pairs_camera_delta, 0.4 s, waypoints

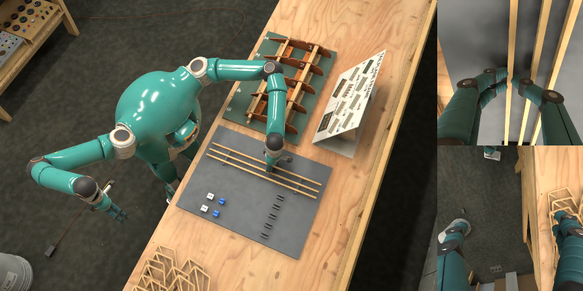R -409 243 1527, 11 46 88, 84 43 -33, 126, tips 0 -75 146, 12 74 147, -12 74 147. L 235 88 1795, 7 43 90, -42 83 -37, 2, tips 0 10 145, 12 -10 147, -12 -10 147. Base. Camera 1681, -6 -45 -89

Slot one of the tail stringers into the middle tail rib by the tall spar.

L: position x=-1 y=-4 z=-8 grip=-2 thumb thumb_x=+0 thumb_y=-19 thumb_z=-10 index index_x=+0 index_y=+16 index_z=-7 middle middle_x=+0 middle_y=+16 middle_z=-7 | base forward=+0 left=+0 turn_left=+0.0
